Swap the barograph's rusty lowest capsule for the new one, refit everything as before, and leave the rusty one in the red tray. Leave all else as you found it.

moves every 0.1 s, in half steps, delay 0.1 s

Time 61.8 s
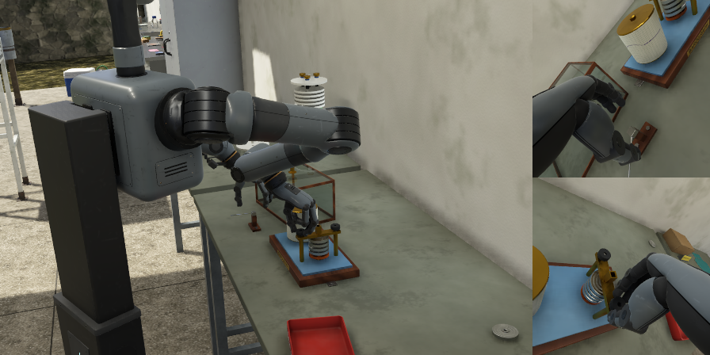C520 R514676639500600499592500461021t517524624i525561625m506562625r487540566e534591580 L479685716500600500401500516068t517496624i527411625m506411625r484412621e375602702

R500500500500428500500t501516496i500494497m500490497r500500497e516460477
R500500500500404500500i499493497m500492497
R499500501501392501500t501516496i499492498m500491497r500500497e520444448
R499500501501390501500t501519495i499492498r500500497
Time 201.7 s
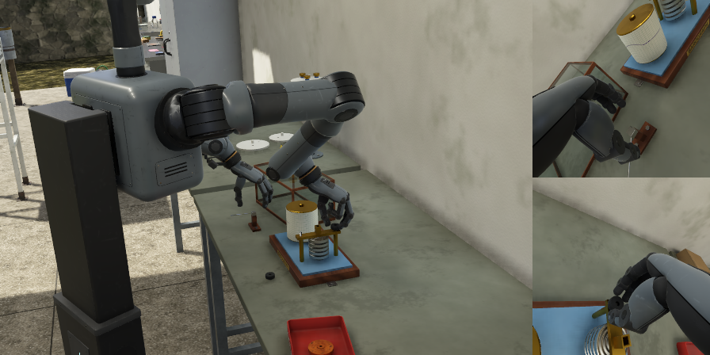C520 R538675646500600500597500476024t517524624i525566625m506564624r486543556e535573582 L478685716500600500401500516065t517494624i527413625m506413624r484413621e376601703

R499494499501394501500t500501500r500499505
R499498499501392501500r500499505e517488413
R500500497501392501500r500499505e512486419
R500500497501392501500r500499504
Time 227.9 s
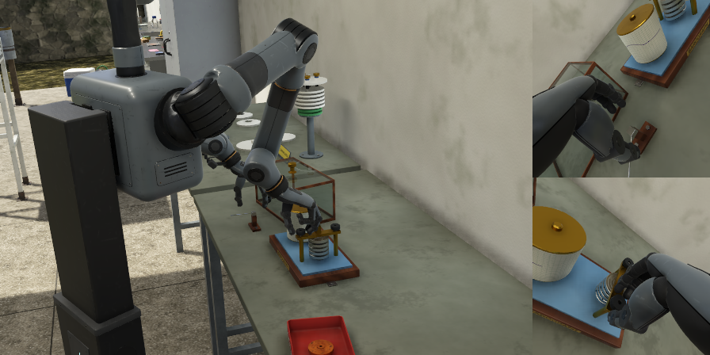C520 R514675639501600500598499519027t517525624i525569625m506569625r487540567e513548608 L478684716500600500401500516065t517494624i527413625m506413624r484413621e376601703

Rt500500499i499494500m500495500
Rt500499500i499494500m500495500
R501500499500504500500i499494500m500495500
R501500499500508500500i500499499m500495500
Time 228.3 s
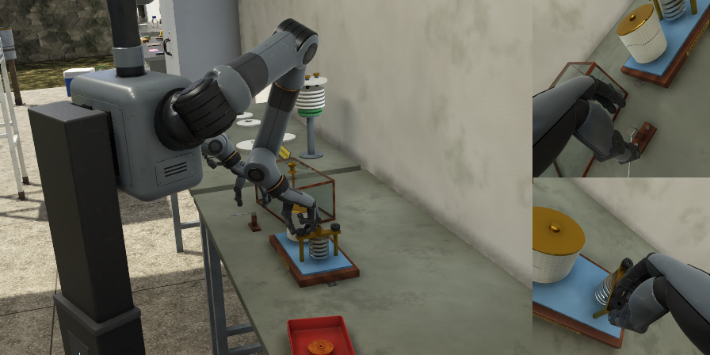C520 R514675640501600499599499517021t516525624i525562625m506562625r487540567e513548608 L478684716500600500401500516065t517494624i527413625m506413624r484413621e376601703

R499500499500512500500i500500499m500495500
R499500499500524500500t501507499i500495499m500498499
R499500499500544500500t502515496i499491498m500496497r500500497
R500500500500572500500t502518495i499490497m500494496
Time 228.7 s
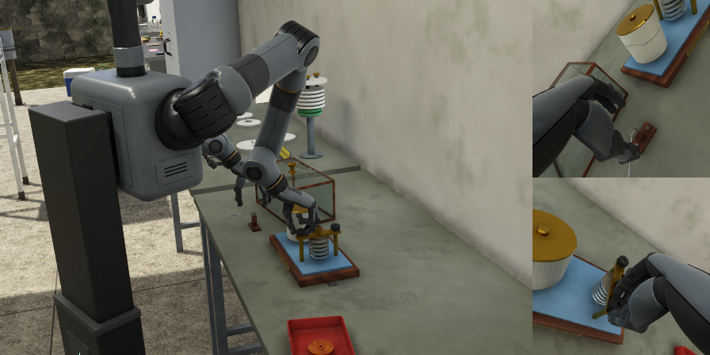C520 R515675639501600499600499501019t516525624i525561625m506560625r487540567e514549608 L478684716500600500401500516065t517494624i527413625m506413624r484413621e376601703

R501500499500596500500i499490497m500493497r500500497
R501500499500608500500t502518495i499489496m500492496r500500497
R500500497500610500500t503520494i499488496m500491496r500500497
R500500497500610500500t503521494r500500497
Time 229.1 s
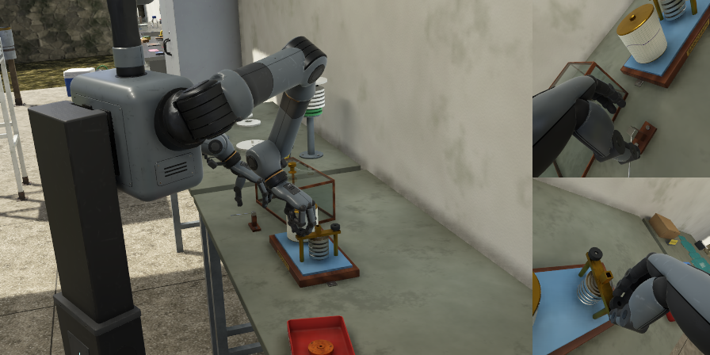C520 R514675639501600499575498434017t515527623i525560625m506560624r487540562e517558608 L478684716500600500401500516065t517494624i527413625m506413624r484413621e376601703

R499500499501610501500t504521494i499488496r500500497
R499500499501610501500
R499500499500608500500r500501497
R499500499500608500500e529528462
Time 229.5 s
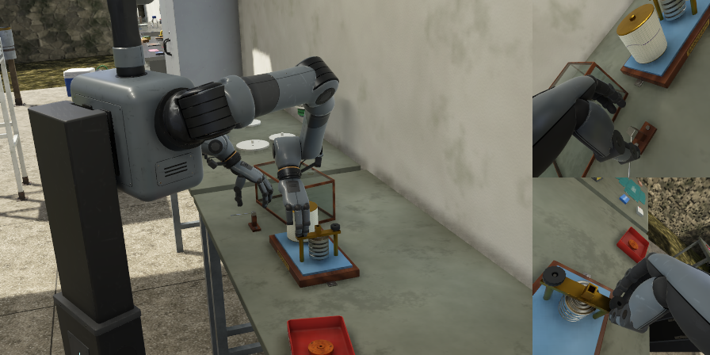C520 R514675638500600499501499400017t516527623i525560625m506560624r487540559e523569603 L478684716500600500401500516065t517494624i527413625m506413624r484413621e376601703

R499500499501608501500
R499500499503608500500r500501499
R499502499501610499500
R499502499501610501500
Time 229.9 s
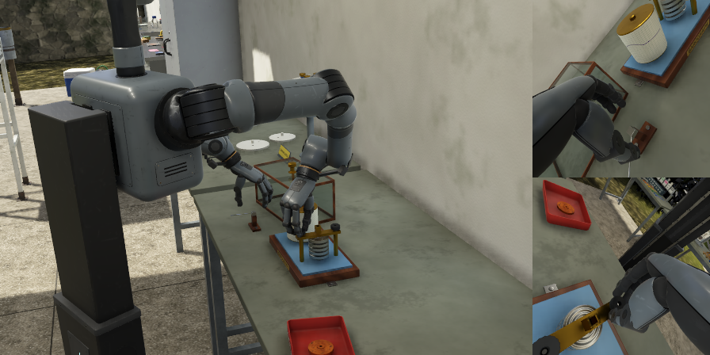C520 R513675638500600499427499432017t516527623i525560625m506560624r487542557e530574593 L478684716500600500401500516065t517494624i527413625m506413624r484413621e376601703

R500500500501610501500
R500500500503610500500e531490409
R500502500501610499500
R500502500501610499500
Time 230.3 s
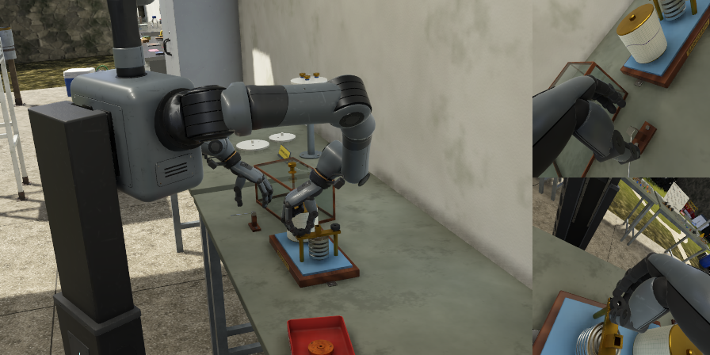C520 R513676639499600499400500510017t516527623i525561625m506560624r487542557e538575575 L478685716500600500401500516065t517494624i527413625m506413624r484413621e376601703

R500500500503608500500
R500500500503610500500
R500502500501610499500
R500500500503608497500
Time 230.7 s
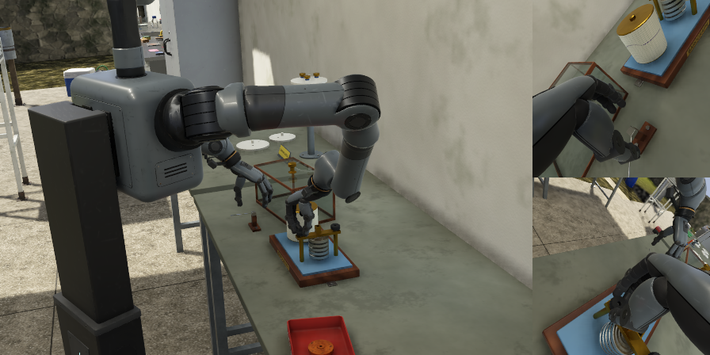C520 R514676639499600499441500581017t516527623i525561625m506560624r487542557e540571557 L478684716500600500401500516065t517494624i527413625m506413624r484413621e376601703

R500498503503608497500
R500498503501610499500e499488518
R500498503501610499500e503532506
R500500500500610497500
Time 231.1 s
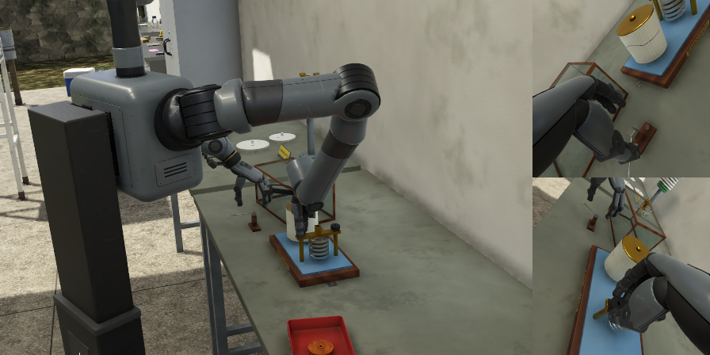C520 R514676639499600500520500598017t516526624i525560625m506559624r487542557e540566556 L478684716500600500401500516065t517494624i527413625m506413624r484413621e376601703

R501500499500610497500
R500500500499610499500e494550563
R500500500499608499500
R500500500498608496500e483556569
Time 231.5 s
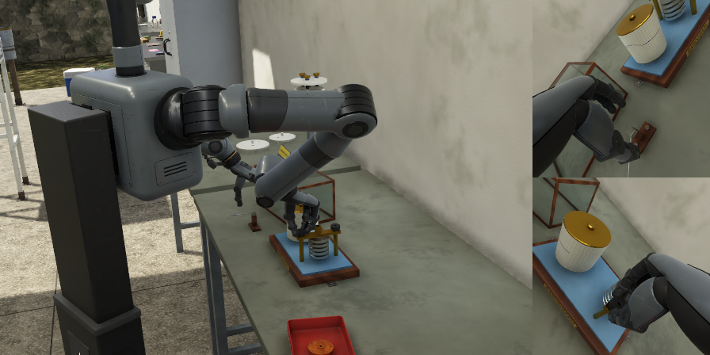C520 R514676639499600500586500550017t516526624i525560625m506559624r487542557e540577564 L478685716500600500401500516065t517494624i527413625m506413624r484413621e376601703

R500500500497610497500
R500500500499608499500e474556555
R499500499499602499500e475542548
R497500500499564499500
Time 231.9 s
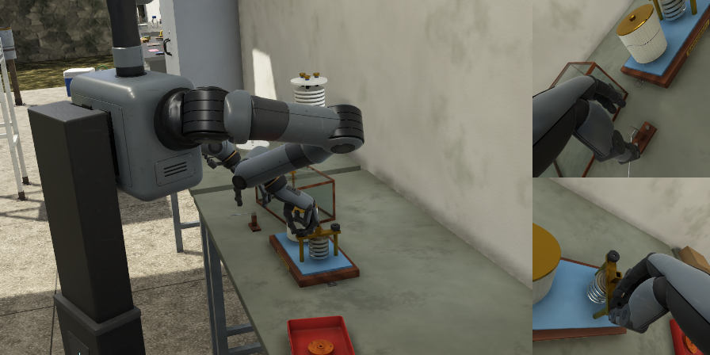C520 R514676639500600500595500470017t516526624i525560625m506559624r487542557e535590576 L478684716500600501401500516065t517494624i527413625m506413624r484413621e376601703

hold
R499498501500502500500
hold
Rt503517495i499491497m500494497r500501500
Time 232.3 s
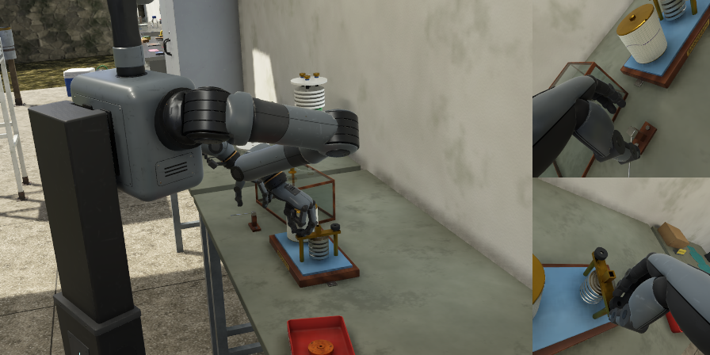C520 R514676639500600499588500452017t516526624i525560625m506559624r487542557e533593580 L478684716500600500401500516065t517494624i527413625m506413624r484413621e376601703

R499498501500498500500t501506499i500497499m500498499r500501500
R500498500500496500500t500499500i500501500m500501500r500499500
R500496500500490500500t500498500i500501500m500501500r500499500
R497494500500480500500t500498500i500501500m500501500
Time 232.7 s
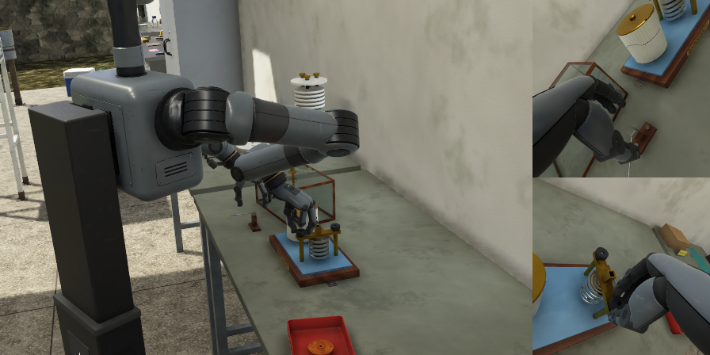C520 R514676639500600499589500455020t516525624i525562625m506561624r487542557e533593580 L478684716500600500401500516065t517494624i527413625m506413624r484413621e376601703

R496492502500466500500t500498500i500502500m500502500e510476492
R496488502500450500500t500495500i501506500m500507500r500500502e513464485
R497488500500424500500t500497500i501509499m500509500r500499505e518452471
R499492499501402501500t501500500i501507499r500498506e522442452
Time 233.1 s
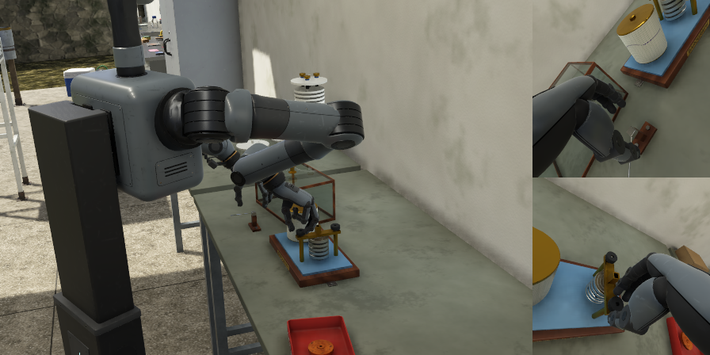C520 R514674639500600499599500485028t516522624i525566625m506566625r487542558e535588578 L478684716500600500401500516065t517494624i527413625m506413624r484413621e376601703

R500496497501392501500t501502500i500503500m500503500r500499506e522442434
R500498497500388500500r500500505
R500500497500390500500i500499500m500499500e514448426
R499500499501390501500t500501500r500500502
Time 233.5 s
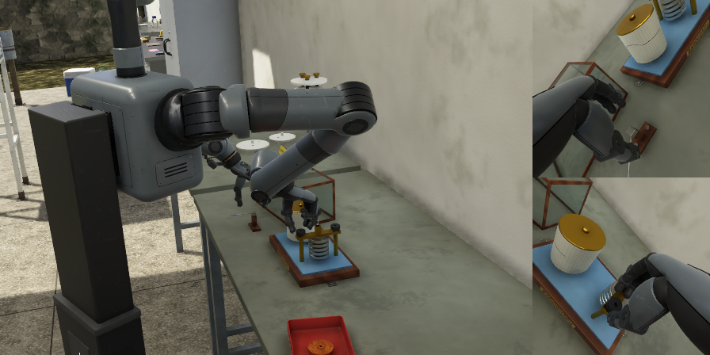C520 R514673639501600499579499562032t517523624i526571625m506571625r487540565e540576565 L478684716500600500401500516065t517494624i527413625m506413624r484413621e376601703

R499500499500390503500e500468429
R501500499499390501500
R504500498501390501500
R504500498501390501500
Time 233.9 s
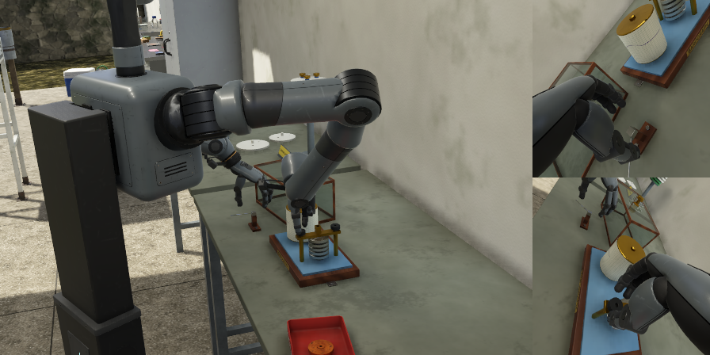C520 R513673639501600500507500600030t517523624i526570625m506570625r487540566e540568552 L478684716500600500401500516065t517494624i527413625m506413624r484413621e376601703

R503500500500392503500
R503500500499390501500e500498551
R503500500499390501500
R504500501499392501500
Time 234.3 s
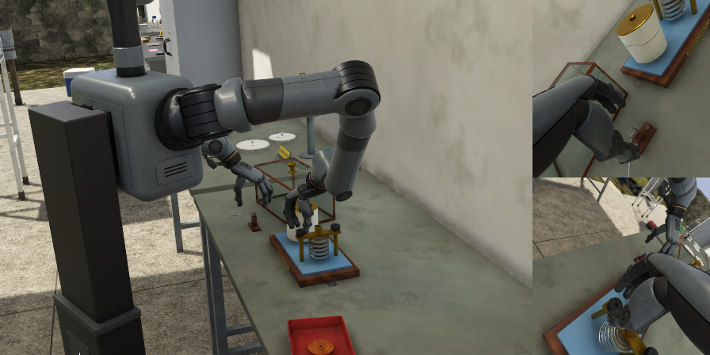C520 R514673638501600501430500572030t517523624i526570625m506570625r487540566e540564557 L478685716500600500401500516065t517494624i527413625m506413624r484413621e376601703

R503498503499392501500
R501498501499390499500
R502498504499390499500
R500500506497392500500
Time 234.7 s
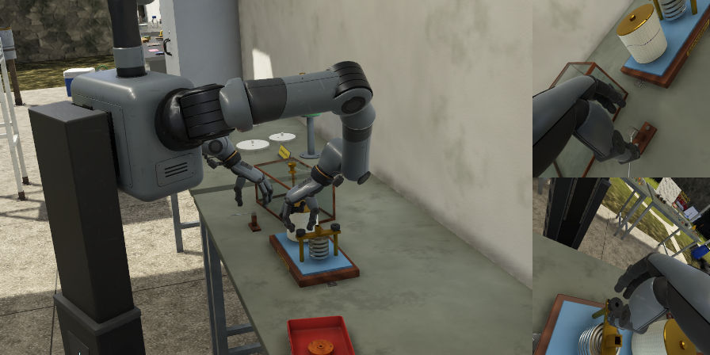C520 R514673638500600501400500497030t517523624i526570625m506570625r487540566e538567574 L478684716500600501401500516065t517494624i527413625m506413624r484413621e376601703

R499500504497390500500
R499498504500390500500
R500498503500390500500
R500500503499390499500
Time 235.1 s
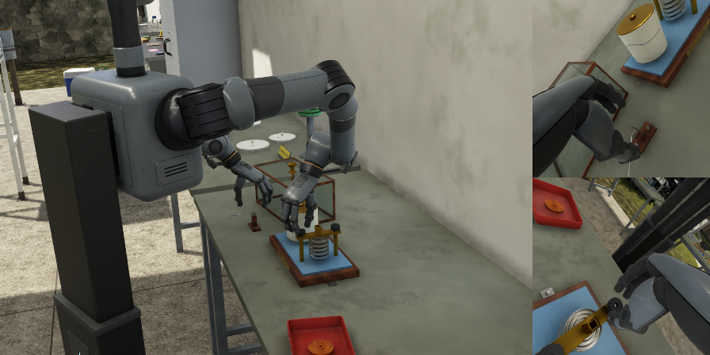C520 R514673639499600501435500424030t517523624i526570625m506570625r487540566e531569592 L478685716500600500401500516065t517494624i527413625m506413624r484413621e376601703

R497500503499390499500
R496500504499390499500e457468550
R497500503500390497500
R497500503501392499500
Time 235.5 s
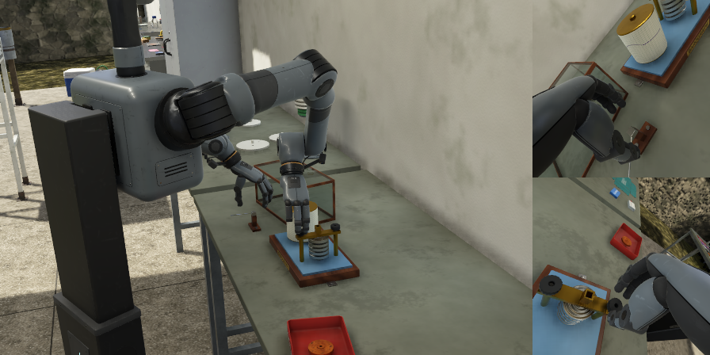C520 R514673639500600499512499401030t517523624i526570625m506570625r487540566e522565604 L478684716500600500401500516065t517494624i527413625m506413624r484413621e376601703

R496500502500390500500
R497500500500390500500e467450519
R497504500500390500500
R499510499499392499500e489468501
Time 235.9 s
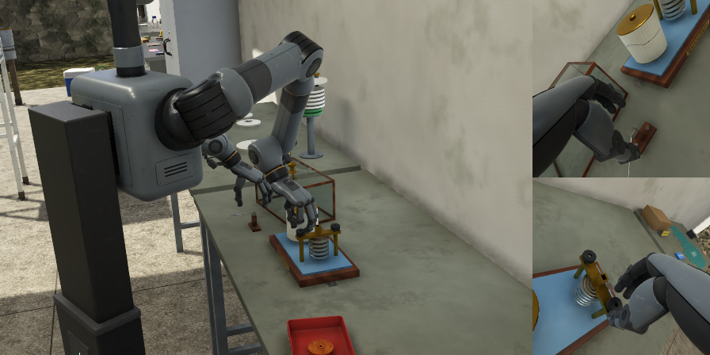C520 R514673639500600500582499443030t517523624i526570625m506570625r487540566e515555609 L478685716500600500401500516065t517494624i527413625m506413624r484413621e376601703

R499512499499392499500e496476496
R500512500500400500500
R500508500501438501500
hold
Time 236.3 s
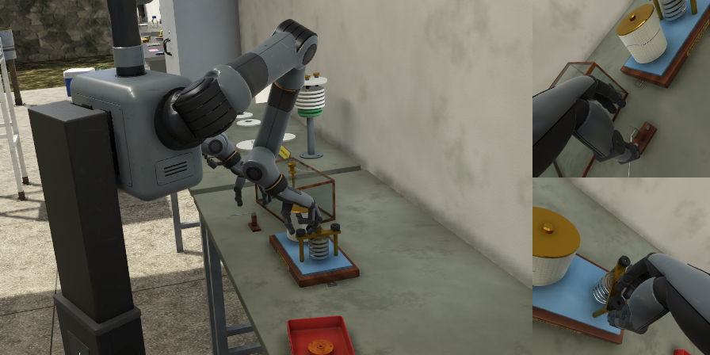C520 R514675639501600499599499515030t517523624i526570625m506570625r487540566e513548609 L478684716500600500401500516065t517494624i527413625m506413624r484413621e376601703

R499500501501498499500
hold
hold
R503500500500502500500t500503500i500497500m500497500
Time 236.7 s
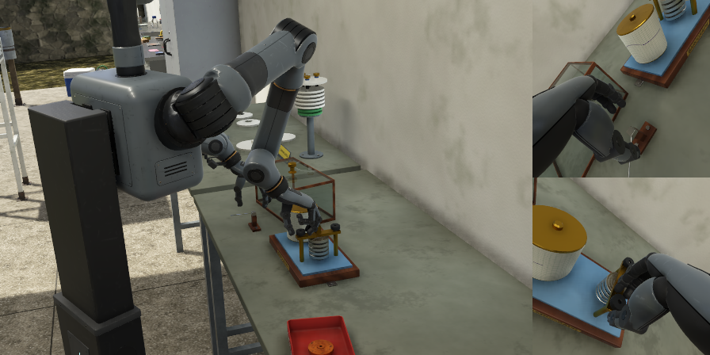C520 R514676639501600500598499519030t517523624i526570625m506570625r487540566e512548609 L478685716500600500401500516065t517494624i527413625m506413624r484413621e376601703

R504500501t500505500i500495500m500495500
R504500501500502500500t500505500m500495500
R503500500500504500500t500502500i500495500m500495500
Rt500499500i500495500m500495500
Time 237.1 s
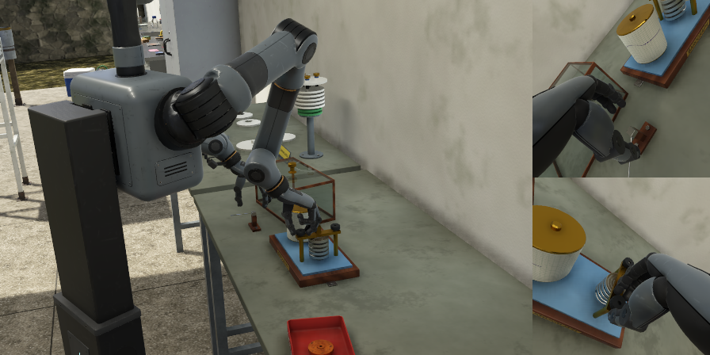C520 R514676639501600499598499518023t517526624i525566625m506565625r487540566e512548609 L478684716500600500401500516065t517494624i527413625m506413624r484413621e376601703

R501500501500504500500i500495500m500495500
R501500499500506500500i499495500m500495500
R500500497500512500500t501506499i500498499m500498499
R499500499500526500500t501515496i500496498m500496497r500500498
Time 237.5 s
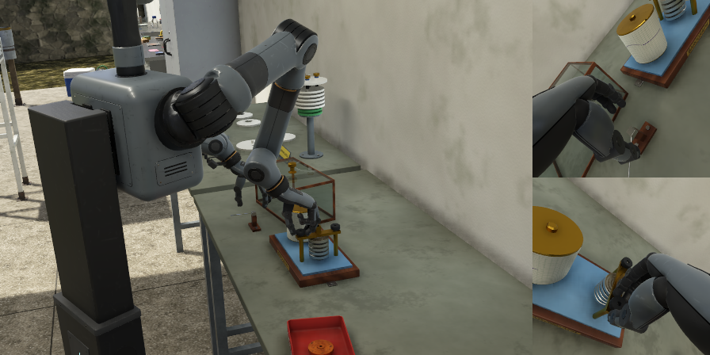C520 R515676639501600499599499513020t517524624i525561625m506561625r487540566e513548609 L478684716500600500401500516065t517494624i527413625m506413624r484413621e376601703

R499500499500544500500t502519495i500494498m500495497r500500497
R501500499501572499500t502516496m500494497
R501500499500596500500t502516496i499492498m500493497r500500497
R503500497500606500500t502518495i499491497m500492497r500500497
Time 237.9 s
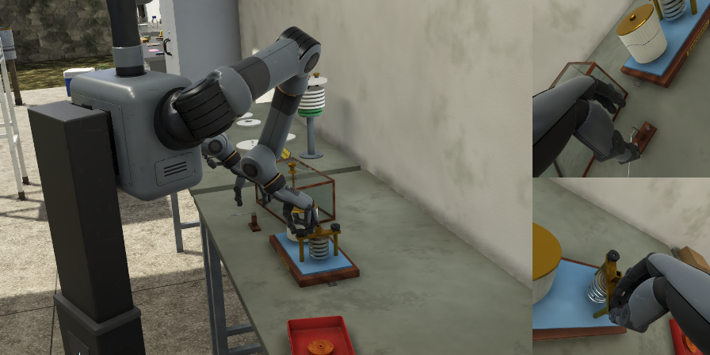C520 R514676639502600500595498470017t516528623i525562625m506561624r487540563e514553609 L478684716500600500401500516065t517494624i527413625m506413624r484413621e376601703

R503500497500608500500t502520494i499490496m500491496
R501500499500612500500t503521493i499490496m500491496r500500497
R500500497501612501500
R500500497501610501500t504521494r500501497
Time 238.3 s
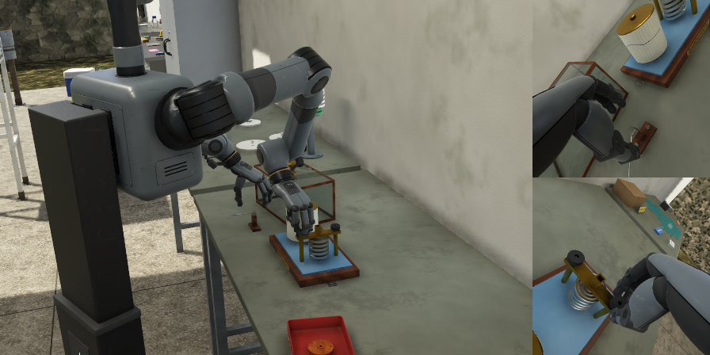C520 R514676639501600499542499409017t516528623i525562624m506561624r487540560e519564607 L478684716500600500401500516065t517494624i527413625m506413624r484413621e376601703

R500500497500608500500e528534469
R500500497500610500500
R498500496500612500500r500501499
R498500496501610501500
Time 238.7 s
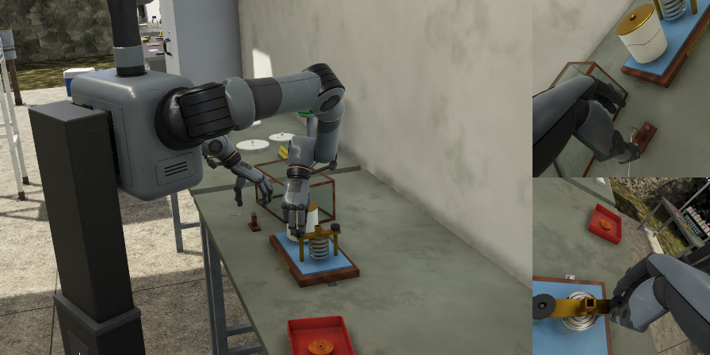C520 R514676639500600499460499408017t516528623i525561624m506561624r487541557e526572600 L478685716500600500401500516065t517494624i527413625m506413624r484413621e376601703

R499500499503608500500
R499500499501610499500e537500423
R497500497500612500500
R499500499501610501500
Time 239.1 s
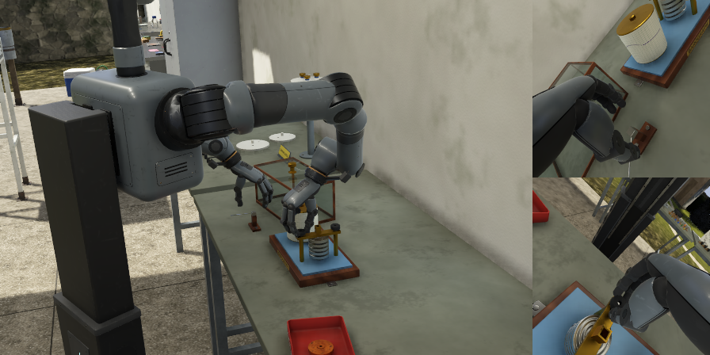C520 R514676639500600499405500468017t516528623i525562624m506561624r487542557e534575585 L478685716500600500401500516065t517494624i527413625m506413624r484413621e376601703

R499500499503610500500
R497500500501608499500
R497500500501610499500
R497500500503612500500
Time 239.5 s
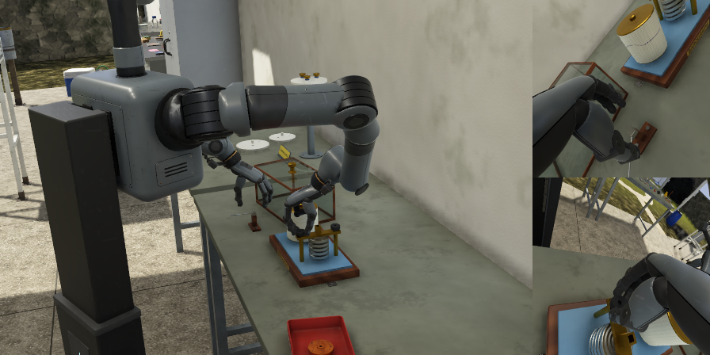C520 R514676639500600499413500549017t516528623i525562624m506561624r487542557e540573565 L478684716500600500401500516065t517494624i527413625m506413624r484413621e376601703

R499500501503610500500
R499498501501610499500
R499498504501612499500e498470509
R500498506503610497500e501494511
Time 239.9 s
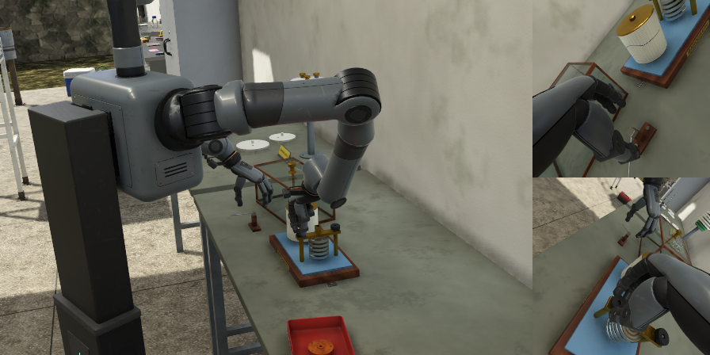C520 R514676639500600500478500598017t517528624i525562624m506561624r487542557e540568555 L478684716500600500401500516065t517494624i527413625m506413624r484413621e376601703

R500498503503608497500e501538501
R500498503500610497500
R501498501499610499500
R501498501500610497500e494554560
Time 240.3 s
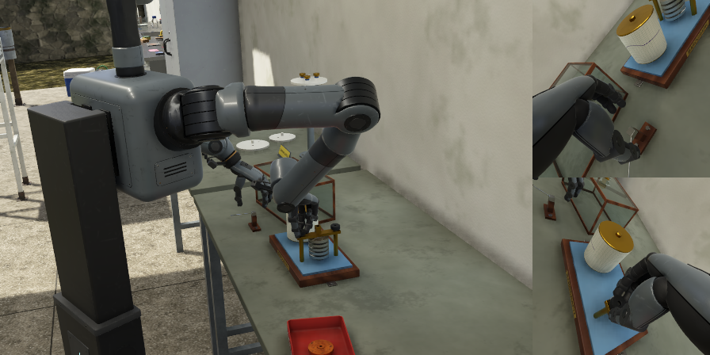C520 R514676639499600500558500581017t517527624i525561624m506560624r487542557e540572557 L478684716500600501401500516065t517494624i527413625m506413624r484413621e376601703

R501498501500610497500
R501498501500610497500e482560567
R501498501500610497500
R501498501500610497500e473558556
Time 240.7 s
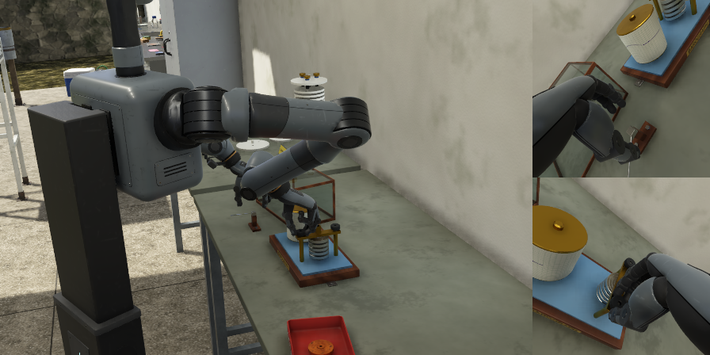C520 R514677639499600500599501511017t516527624i525561624m506560624r487542557e538585570 L478684716500600501401500516065t517494624i527413625m506413624r484413621e376601703

R500498500499604499500e474542552
R500498500497564497500
hold
hold
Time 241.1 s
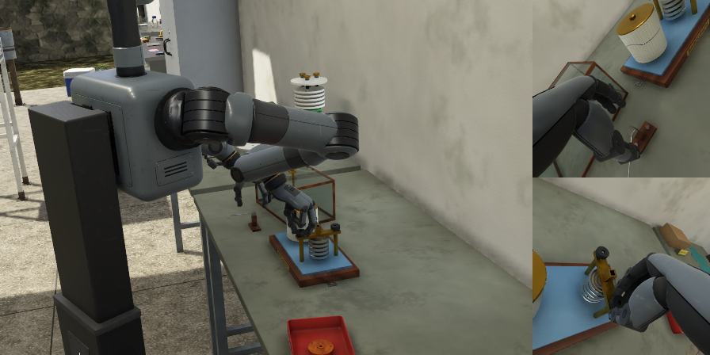C520 R514677639500600499588500453017t516528624i525561624m506560624r487542557e533594579 L478685717500600500401500516065t517494624i527413625m506413624r484413621e376601703

hold
R500498500500500500500t503519495i499492498m500493498r500501499
Rt502512497i500495499m500496499
R501498501500498500500t501504499i500498499m500498499r500499500
